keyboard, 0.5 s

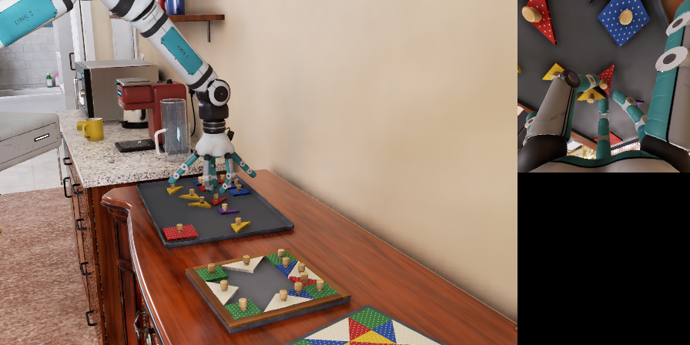R -121 448 1421, -1 100 0, 26 0 -97, 31, tips 0 -24 147, 112 -37 130, 14 19 147, -14 19 147, -112 -37 129. Camera 499, 0 28 96, 100 1 0

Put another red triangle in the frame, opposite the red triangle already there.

> f24 x19 thumb 0 11 0 middle -6 -8 0 ring 6 -9 0
